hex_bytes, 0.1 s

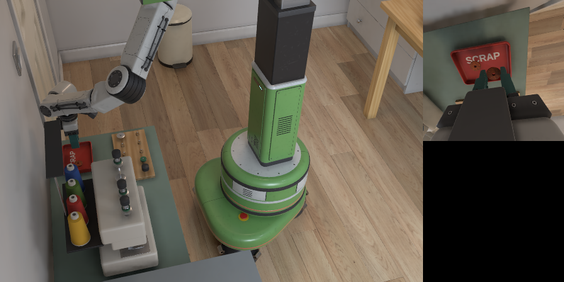R -504 1336 1411, 0 100 0, -24 0 97, 31. Base. Camera 2128, 0 69 73, 100 0 0

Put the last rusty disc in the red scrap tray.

801800817800800800B9F800800800
